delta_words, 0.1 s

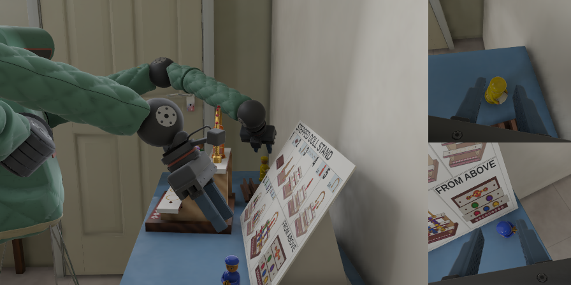R 13 302 708, 54 83 -13, -24 0 -97, 44. L 168 346 1412, 26 70 67, 93 1 -37, 38. Camera 468, 0 22 98, 100 1 0

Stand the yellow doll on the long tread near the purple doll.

R right 0 L right 1 down 3 away 1 tipaway 0
